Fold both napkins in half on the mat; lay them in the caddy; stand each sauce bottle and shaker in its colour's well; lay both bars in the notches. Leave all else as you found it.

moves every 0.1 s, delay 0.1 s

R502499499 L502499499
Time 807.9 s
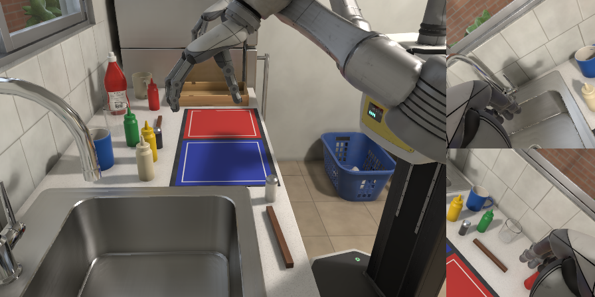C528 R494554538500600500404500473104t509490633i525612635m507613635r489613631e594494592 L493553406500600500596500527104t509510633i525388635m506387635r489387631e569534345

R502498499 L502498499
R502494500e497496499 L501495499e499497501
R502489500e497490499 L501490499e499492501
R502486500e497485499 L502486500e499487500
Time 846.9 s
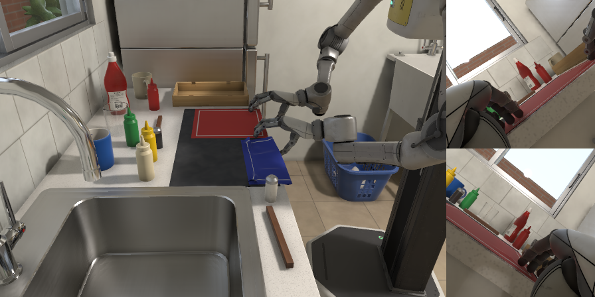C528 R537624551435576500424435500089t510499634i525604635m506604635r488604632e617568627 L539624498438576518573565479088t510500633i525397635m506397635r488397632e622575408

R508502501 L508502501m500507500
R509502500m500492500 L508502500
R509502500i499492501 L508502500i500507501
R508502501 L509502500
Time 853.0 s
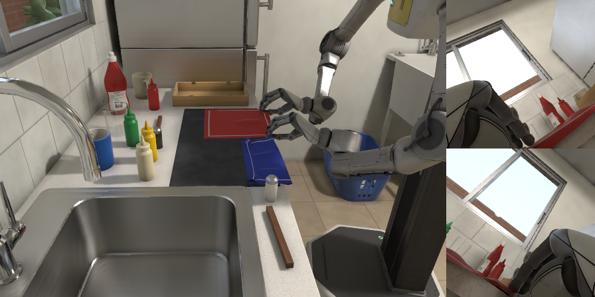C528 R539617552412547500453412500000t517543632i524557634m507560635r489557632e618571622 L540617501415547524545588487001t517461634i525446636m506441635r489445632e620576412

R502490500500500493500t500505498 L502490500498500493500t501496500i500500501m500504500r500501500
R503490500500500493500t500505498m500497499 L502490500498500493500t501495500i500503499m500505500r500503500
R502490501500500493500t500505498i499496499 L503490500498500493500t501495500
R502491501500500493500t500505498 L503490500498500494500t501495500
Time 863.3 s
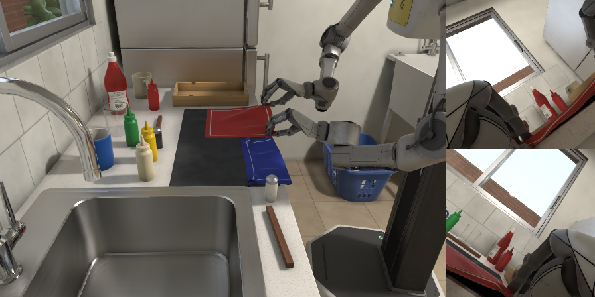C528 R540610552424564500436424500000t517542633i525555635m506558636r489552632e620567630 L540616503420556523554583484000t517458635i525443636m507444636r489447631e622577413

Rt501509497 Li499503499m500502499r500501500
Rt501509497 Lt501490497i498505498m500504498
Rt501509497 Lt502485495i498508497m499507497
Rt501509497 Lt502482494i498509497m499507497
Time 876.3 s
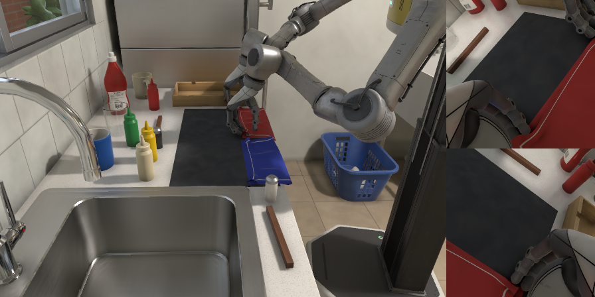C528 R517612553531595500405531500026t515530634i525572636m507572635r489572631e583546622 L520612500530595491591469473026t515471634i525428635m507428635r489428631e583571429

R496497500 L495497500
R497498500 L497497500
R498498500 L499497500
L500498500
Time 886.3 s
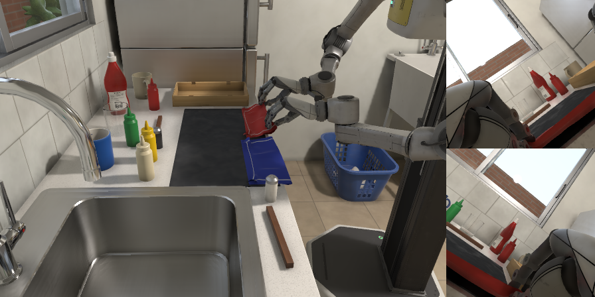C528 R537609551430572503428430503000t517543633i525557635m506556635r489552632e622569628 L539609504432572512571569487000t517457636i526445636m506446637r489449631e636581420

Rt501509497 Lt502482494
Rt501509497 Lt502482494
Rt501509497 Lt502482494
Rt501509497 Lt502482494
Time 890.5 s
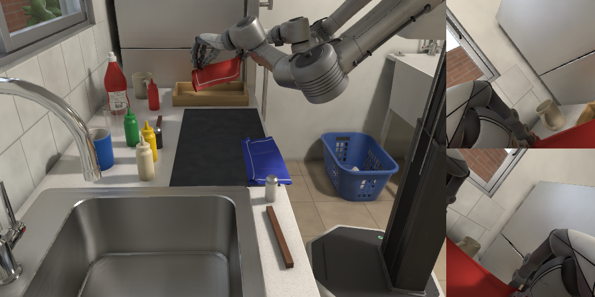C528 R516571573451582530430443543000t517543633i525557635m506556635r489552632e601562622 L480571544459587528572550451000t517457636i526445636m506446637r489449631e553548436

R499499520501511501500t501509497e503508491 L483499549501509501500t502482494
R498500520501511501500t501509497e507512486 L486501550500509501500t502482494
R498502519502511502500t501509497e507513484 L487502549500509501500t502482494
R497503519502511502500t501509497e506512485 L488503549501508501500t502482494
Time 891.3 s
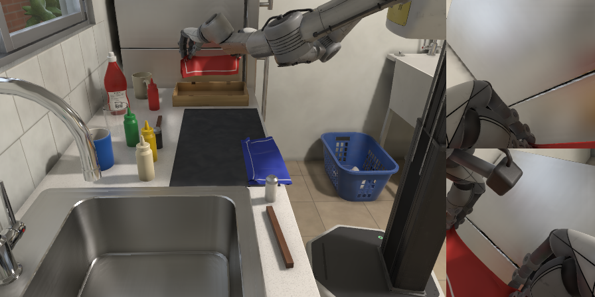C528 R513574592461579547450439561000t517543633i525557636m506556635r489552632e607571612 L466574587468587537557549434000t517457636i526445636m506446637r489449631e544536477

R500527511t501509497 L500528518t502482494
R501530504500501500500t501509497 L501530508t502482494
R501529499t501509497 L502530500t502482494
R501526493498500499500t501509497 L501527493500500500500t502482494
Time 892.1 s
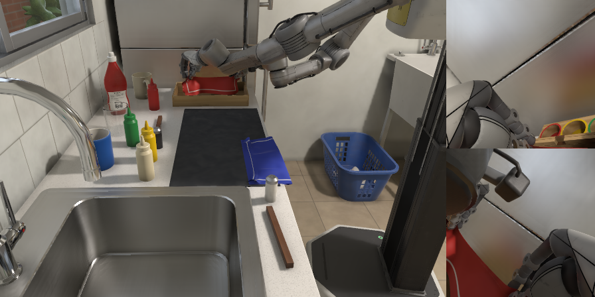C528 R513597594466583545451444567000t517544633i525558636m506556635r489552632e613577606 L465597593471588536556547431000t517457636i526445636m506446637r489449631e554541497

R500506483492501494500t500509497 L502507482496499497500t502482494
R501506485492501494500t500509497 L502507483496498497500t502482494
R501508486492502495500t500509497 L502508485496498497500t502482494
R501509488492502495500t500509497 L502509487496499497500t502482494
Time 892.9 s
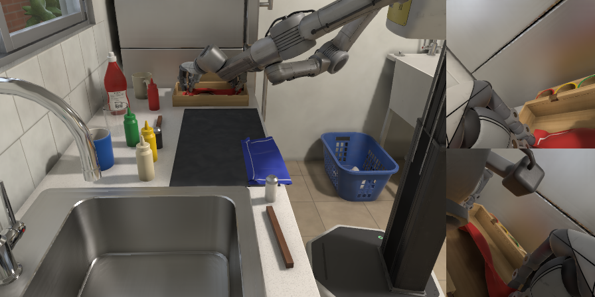C528 R513606583483595525446470579000t517544633i525558636m506556635r489552632e610578596 L466606581478594526561534429000t517457636i526445636m506446637r489449631e549539489

R501499499500500500500t500509497 L502498498500500500500t502482494
Rt500507498i499494498m500499500r500502500 L503491502t502485495i498507497m500504497r500498501
Rt499500499i499500499m500504500r500507500 Lt500495497i499499499m500498498r500492501
Rt499494500i500506499m500508500r500507499 Lt499505499i500490501m500491499r500488501
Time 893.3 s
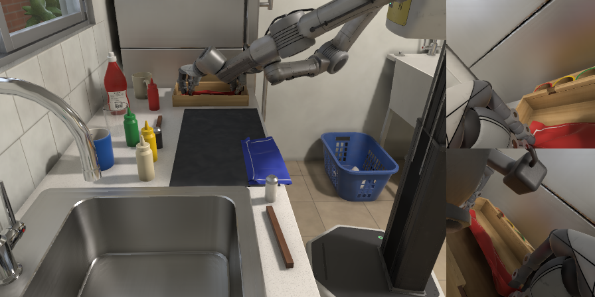C528 R513608582485596522446474580000t517544634i525558636m506557635r489552632e609578596 L465608580479595525562532429000t517457636i526445636m506445637r489449631e549538490

Rt499492501i500507500m500508501r500512500 Lt499508499i500488500m500490499r500491500
Rt499493501i500507500 Lt499509500i499492499r500492500
Ri500503500m500502500 Lt499505500i499498499
hold
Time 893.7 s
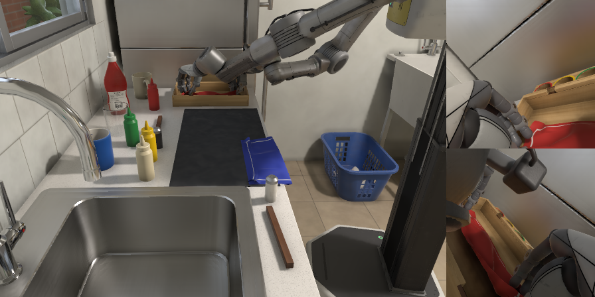C528 R513608582485596522446474580013t516537634i525565635m506565636r489564631e609578596 L465608580479595524562532429013t516463634i526434636m506435635r489437632e549538490

hold
hold
hold
hold
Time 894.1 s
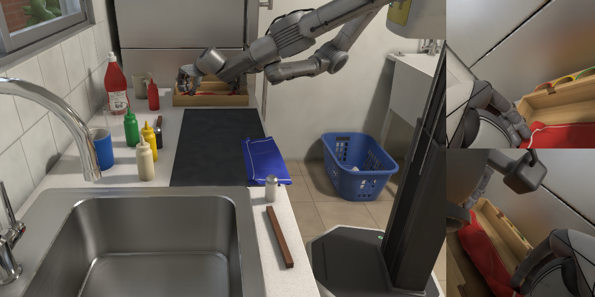C528 R513608582485596522446474580014t516535634i525566635m506566635r489566632e609578596 L465608580479595525562532429015t516465634i525434635m506434635r489434632e549538490

hold
hold
hold
hold
hold
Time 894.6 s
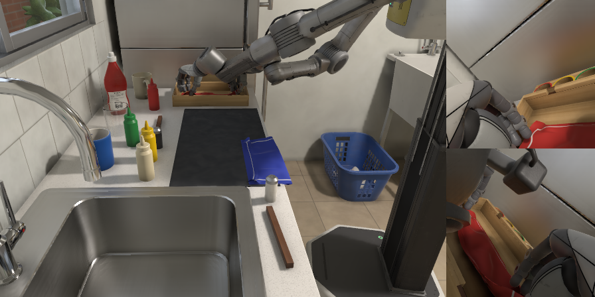C528 R513608582485596522446474580014t516535634i525566635m506566635r489566632e609578596 L465608580479595525562532429015t516465634i525434635m506434635r489434632e549538490

hold
hold
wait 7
R501500498500498500500r500498500 L503500497499500500500t500498500i500501500m500501500r500502500
R501502497499497499500t501504500i500497500m500496500r500495500 L503502495498499499500t501495500i500505500m500505500r500506500
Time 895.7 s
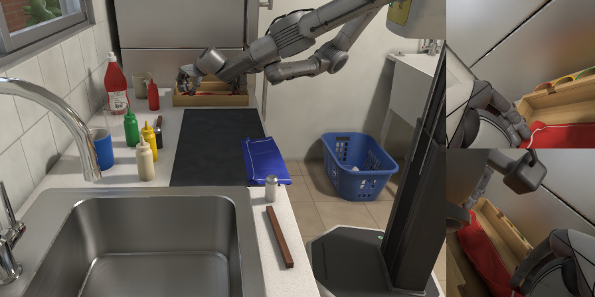C528 R513608582485596522446474580014t516535634i525566635m506566635r489566632e609578596 L465608580479595524562532428015t516465635i525434635m506434635r489434632e549538490

R501504496498497499500i500496500r500494500 L503503495498499498500t501494500i500505500
R501504496498496499500t501504500i500496500m500495500r500494500 L503503495498499498500t501495500i500506500m500505500r500506499
R501503496499496499500t501504500i500496500m500495500r500494500 L503502495498499498500t501495500i500506500m500505500r500506499
R502503496499496499500i500496500m500495500r500494500 L503501495498499498500t501495500i500506500m500505500r500506500
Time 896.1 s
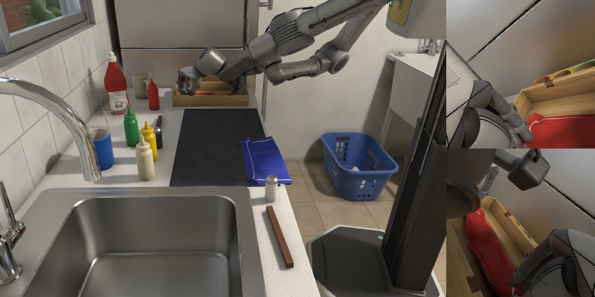C528 R513610580486597519441477577006t517540634i525562635m506561635r489559632e610578596 L466610578481596521564528428002t517459635i525440636m506440635r489441631e548537490

R502503496498496499500t501503500i500496500m500495500r500494500 L503502495498499498500t501495500i500506499m500505500
R501503496498496499500t501503500i500495500m500495500r500495499 L503502495498499498500t501494500i499507499m500506500r500505500
R501502497498497499500t501504500i500495500m500495500 L503501495498499499500t501496499m500507499
R501502497499497499500t500499500i500502500m500505500r500508500 L503501495498499499500t501494498i499504499m500502498r500502500
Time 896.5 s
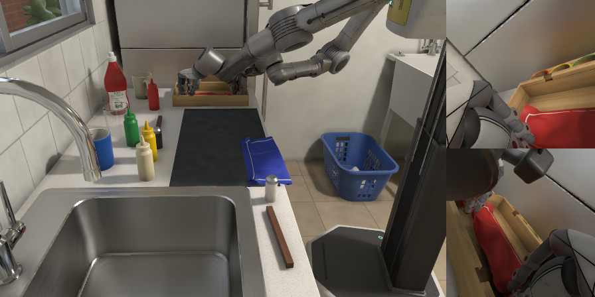C528 R513612578487598516436479574000t517542635i525557636m506555636r489552631e612578597 L466612577484597518566525429000t517458636i526444636m507444637r489448631e547535492

R501501497t499495499i499508499m500511499r500512501 Lt501497498i499500499m500499498r500497500
Rt499492499i499512499m500514498r500509500 L504501496t500502498i499493500m500494498r500491500
Rt499494500i500507500m500507500r500507500 Lt499506499i500489501m500491500r500491499
Rt499495500i500502500m500501500 Lt499508500i500490499m500492500r500491500
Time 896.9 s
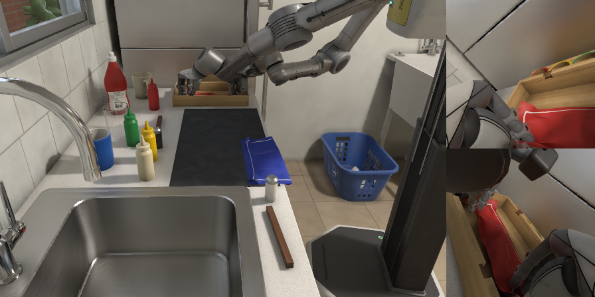C528 R513612578487598515434480573013t516537634i525566635m506567634r489562631e612578598 L466612576484597517566523429000t517457634i525441636m507441635r489443631e547534492

Rt499496501m500498501r500503500 Lt499509501i500495499r500493500
Ri500499500 Lt499508501
Lt499508501
R501500499 Lt499507501
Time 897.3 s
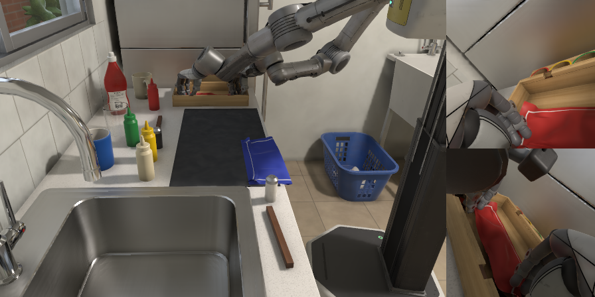C528 R513612578487598515434480573014t516535634i525566635m506566636r489566631e612578598 L466612576484597517566523429012t517462633i525434636m507434635r489435631e547534492

R501500498 L504500497t499507501
R502500497 L505500496
R503500497 L505500496t499506502
R503499497 L505499496t499506502
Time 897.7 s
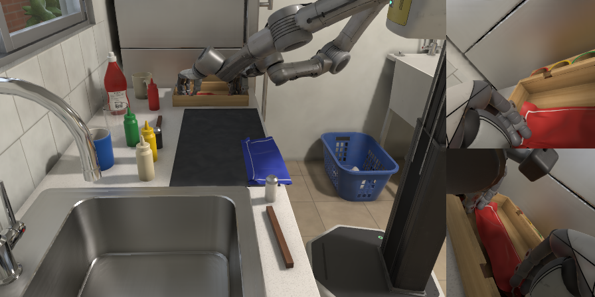C528 R514612577487598515434480573014t516536634i525566635m506566636r489566631e612578598 L466612576484597517566523429014t516464633i525434635m507434635r489434631e547534490

R503498497 L505498496
L505498497t499506501
R501498499
Rt500501500 L503499498t499503501
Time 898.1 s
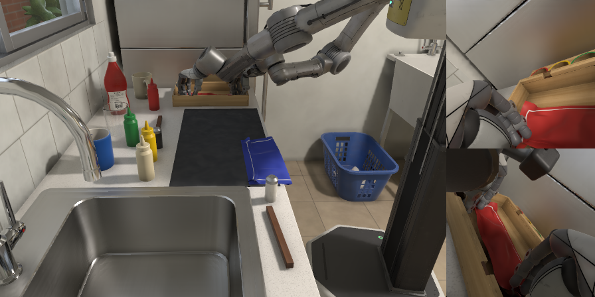C528 R514612577487598515434480573016t516534634i525566635m506566636r489566631e612579597 L467612575484597517566523429017t516468635i525434635m507434635r489434631e546534488

Rt500502500 Lt500502501
R501499499 Lt500501500
Lt500501500
hold
R500499498 Lt500500501
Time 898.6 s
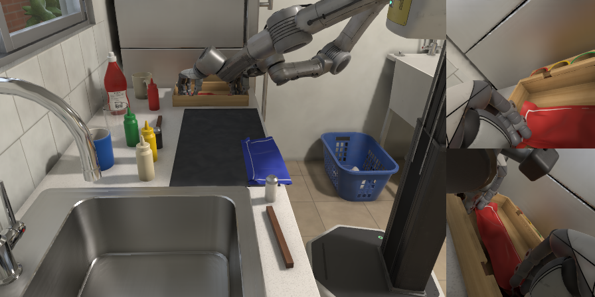C528 R514612577487598515434480573015t516535635i525566635m506566636r489566631e612579597 L467612575484597517566523429017t516467635i525434635m507434635r489434631e546534487

Lt500499500
hold
hold
Lt500499500
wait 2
Lt500499499
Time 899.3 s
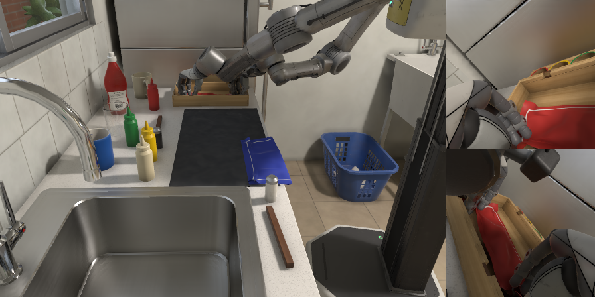C528 R514612576487598515434480573014t516535635i525566635m506566636r489566631e612579597 L467612575484597517566523429015t516465634i525434635m507434635r489434631e546534487

hold
hold
hold
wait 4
R501491499 L502488499
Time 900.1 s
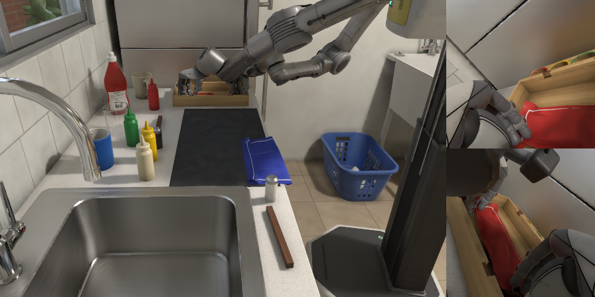C528 R514612576487598515434480573014t516535635i525566635m506566636r489566631e612579597 L467612575484597517566523429014t516465634i525434635m507434635r489434631e546535487

R501482499 L503476499
R501476499e492496503 L503469498
R501474498t500499500i500501500m500502500r500502500e490495503 L504468496500500500500t500502500i500498500m500497500r500497500
R502473497500499500500t499495500i500505500m500505500r500505500 L508474487500498501500t499506500i500494500m500494500r500493500
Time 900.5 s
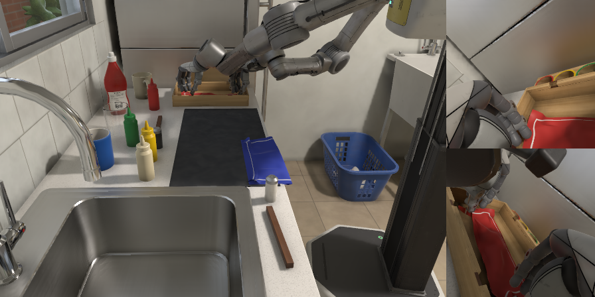C528 R514605576487598514434480573014t516535635i525566635m506566636r489566631e611578597 L467604575484597517566523429014t516465634i525434635m507434635r489434631e542530482

R504475495500498501500t499492500i500508501m500508500r500508500 L513479476501496502500t499509500i500491500m500491500r500491500
R509482486501494503500t498490500i500510501m500510500r500510500 L519488463502495503500t498510500i500491500m500491500r500491500e499511449
R513488477501491505500i500507500 L523494454502493504500i500494500e506518444
R516493473502489507500 L524497450502492505500e513522444
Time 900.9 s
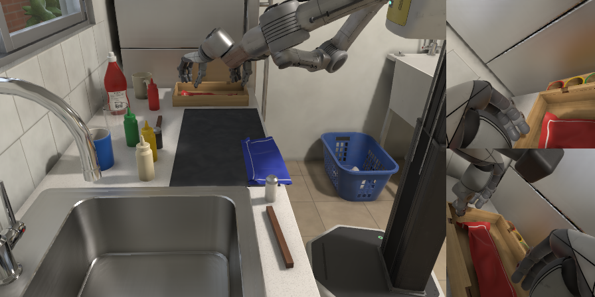C528 R516596573484598514431479570031t515527635i525574636m506574636r489575631e610578598 L472594566480596517569526433032t515473634i525425635m507425635r489425631e539530463

R517495472502488507500 L524497450502493506500t500501500e517520447
R516496472501487507500 L524498452502493505500e520518451
R516497473501487507500 L524499453502492505500e522517454
R515498472501487507500 L525499453502492505500e524515456
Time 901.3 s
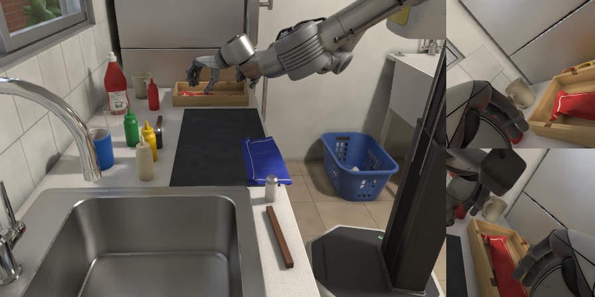C528 R522593561471595512423469556038t514524635i525578635m506578636r489578631e616580600 L482592544469594517574535442038t514477634i525422635m507422635r489422631e547539439

R515498471501487507500 L525499452502492505500e527514458
R514498469500487507500 L526500453502492505500e529513460
R513499468500488507500 L529502454502492505500e531513463
R511500467501488507500 L530503455502492505500e533512465
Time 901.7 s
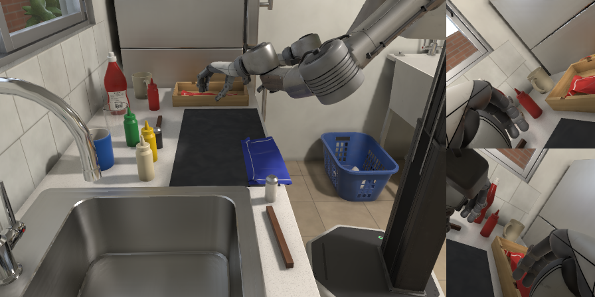C528 R528592548459591507417460539038t514524635i525578635m506578636r489578631e620581602 L492591523460590516577543453038t514477634i525422635m507422635r489422631e559545420

R510501467501487507500 L531504456501492505500e535511467
R510502466501487507500 L532504457501491506500e537509469
R509502466501487507500 L532504457502491506500e538506470
R509502466500487507500 L532504457502492506500e538504471
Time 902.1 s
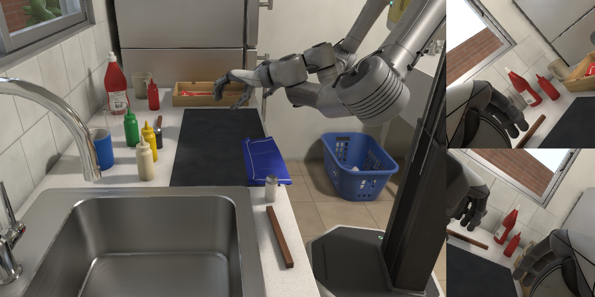C528 R532592532449586501416450522038t514524635i525578635m506578636r489578631e621581601 L505592504450586513579551465038t514477634i525422635m507422635r489422631e575549404

R509502466500487507500 L532504457502492506500e538501472
R508502466501487507500 L532504458502491505500e538499474
R508504467501487507500 L532505458501491505500e538496476
R509507468500487507500 L532506457501491506500e537494477
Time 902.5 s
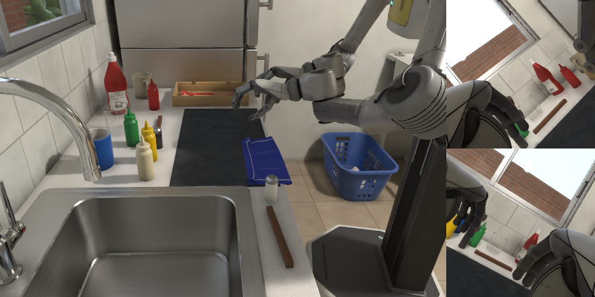C528 R535593516441580492420441505038t514524635i525578635m506578636r489578631e619581600 L518592485442581509577559477038t514477634i525422635m507422635r489422631e592549391

R509509470500487507500 L532508457502491506500e536493479
R508512473501487507500 L530513458502491506500e535494483
R508515474501487507500 L529517458502490506500e533495487
R508518476501487507500 L528521459502490506500e530498491
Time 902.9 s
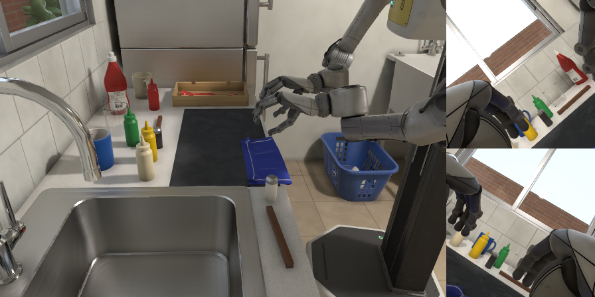C528 R539597502435574481427433489038t514524635i525578635m506578636r489578631e616580598 L532595466434575504574566489038t514477634i525422635m507422635r489422631e608546382

R508520478501487506500 L527524460502490507500e528501494
R507520480500488506500 L525525461501490507500e525503497
R506517482500489505500 L523523464501491505500
R505513487500492504500 L518519473501493504500
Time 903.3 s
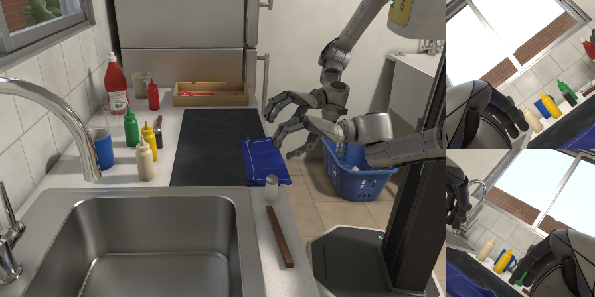C528 R542605491432567470438426476038t514524635i525578635m506578636r489578631e612579597 L542604448426567496567574502038t514477634i525422635m507422635r489422631e620545379

R503508493500494503500 L513513482501495503500
R502504497 L508506492500497501500
L503501498
L501500500
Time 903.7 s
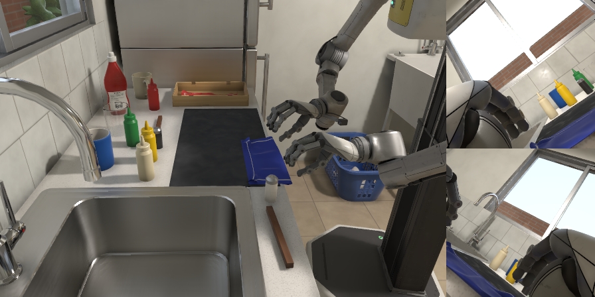C528 R544610486432564464444423470038t514524635i525578635m506578636r489578631e609578596 L548609439424564492563577508038t514477634i525422635m507422635r489422631e625546379

hold
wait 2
R501498502
R501498503
hold
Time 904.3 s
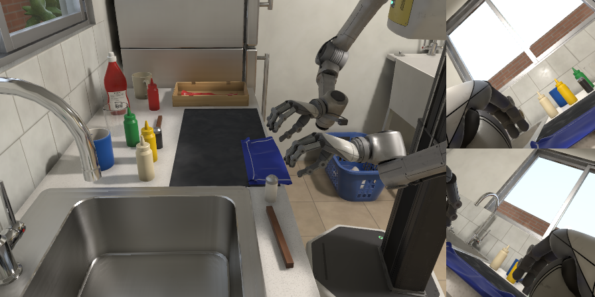C528 R544609487432564464443423470038t514524635i525578635m506578636r489578631e609578596 L548610438424564491564577508038t514477634i525422635m507422635r489422631e626547379

hold
hold
R505503503501500498500t500498500i500502500m500502500r500502500 L505502502500500499500t499503500i500496500m500496500r500496500
R508506505502500497500t499494500i500506500m500505500r500506500 L508505502500500497500t499507500i500493500m500493500r500492500
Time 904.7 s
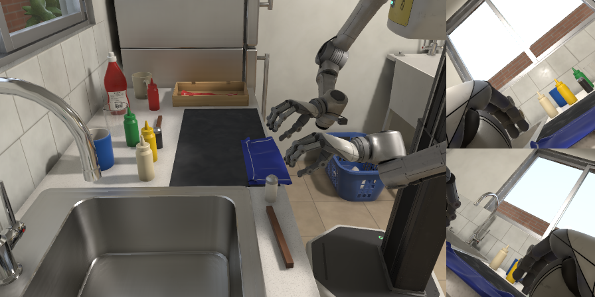C528 R544610487433564464443424470038t514524635i525578635m506578636r489578631e609578596 L548610438424564491564576508039t514477634i525422635m507422635r489422631e626547379

R508508506502500497500t499491500i500509500m500508500r500509500 L509507502500500496500t498510500i500490500m500490500r500490500
R505510505502500497500t499491500i500509500m500509500r500509500 L507508502500500496500
R498513504501500497500e496498499 L499509502501500497500
R491515502r500502500 L491510501
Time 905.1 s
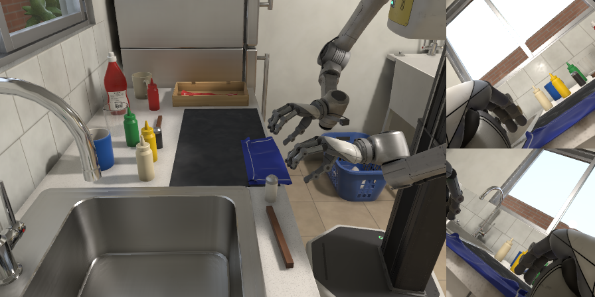C528 R546614489436569466439427467057t513514635i525588636m506588636r489588631e611578598 L551614439428569491568573508059t512487634i525412636m507412635r489411631e627547379

R489514501 L489509501
R492513501 L492508501
R496510501 L496507501
R500508501 L500506501
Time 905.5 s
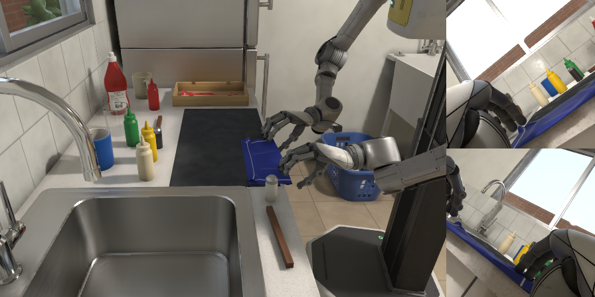C528 R542621489436569466439428467060t512513635i525589636m506589636r489589631e609577596 L546618439428569492569572509060t512487634i525411636m507411635r489411631e625550381

R502504501 L501503501
R504501500
R504501500i500499500
R505500500i500498500m500497500 L501499500
